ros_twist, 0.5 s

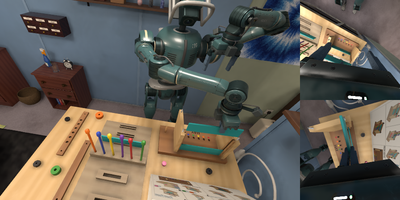R 567 75 250, 5 20 -98, 97 -24 0, 5. L 341 91 416, 0 0 -100, 0 100 0, 110. Base. Camera 858 -318 719, -71 15 -69, 13 99 9

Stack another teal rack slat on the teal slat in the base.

right_twist: {linear: {x: 0.002, y: -0.007, z: -0.045}, angular: {x: 0.01, y: -0.01, z: -0.02}}
right_gripper: {position: 0.000}
left_twist: {linear: {x: 0.000, y: 0.000, z: 0.000}, angular: {x: 0.00, y: 0.00, z: 0.00}}
left_gripper: {position: 0.110}
cmd_vel: {linear: {x: 0.000, y: 0.000}, angular: {z: 0.000}}
